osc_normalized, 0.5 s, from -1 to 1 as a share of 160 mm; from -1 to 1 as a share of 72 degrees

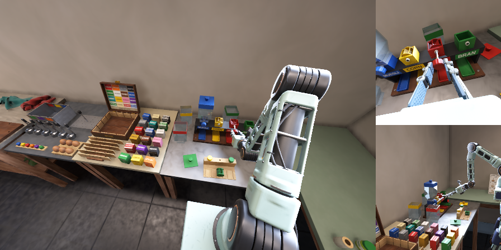R 577 -92 171, 87 0 -50, 0 -100 0, 32. Base. Camera -1 147 832, 67 10 -74, 15 -99 0

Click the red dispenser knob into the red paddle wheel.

[0.071, 0.004, -0.005, 0.000, 0.000, 0.000, 0.72, 0.000, 0.000, 0.000]
